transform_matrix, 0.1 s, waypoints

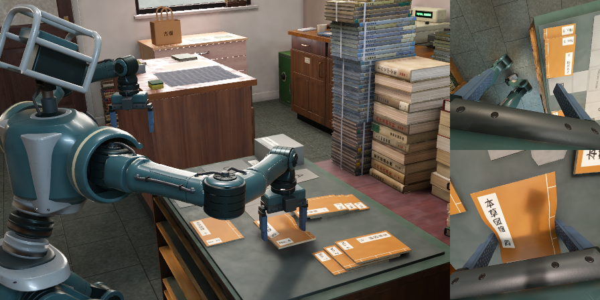R 416 -444 38, 0 0 -100, 92 -39 0, 103. L 370 154 225, 0 0 -100, 67 -74 0, 110. Base. Camera -533 -1247 726, 64 69 -34, 72 -70 -5
right matrix: 0.389 0.921 -0.005 0.416 0.921 -0.389 -0.001 -0.444 -0.003 -0.004 -1.000 0.038; gripper: 0.103
left matrix: 0.742 0.670 -0.003 0.370 0.670 -0.742 0.002 0.154 -0.001 -0.003 -1.000 0.225; gripper: 0.110
base: 0.000 0.000 0.000

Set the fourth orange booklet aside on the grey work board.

right matrix: 0.397 0.918 -0.003 0.417 0.918 -0.397 -0.003 -0.444 -0.004 -0.002 -1.000 0.037; gripper: 0.102
left matrix: 0.736 0.677 -0.004 0.369 0.677 -0.736 0.002 0.153 -0.002 -0.004 -1.000 0.225
